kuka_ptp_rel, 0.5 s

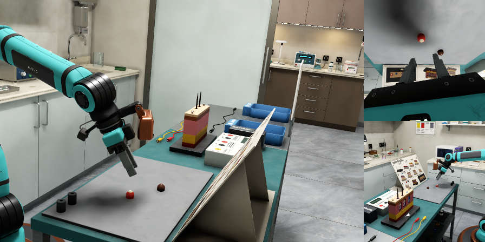R joints 3 -17 120 19 55 -43, 569 32 95, 40 25 -88, -53 85 0, 41. Camera 1084 -755 480, -42 87 -25, 89 46 10

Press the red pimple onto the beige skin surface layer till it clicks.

PTP_REL {A1 0.04, A2 0.66, A3 3.68, A4 1.38, A5 -4.55, A6 -1.60}
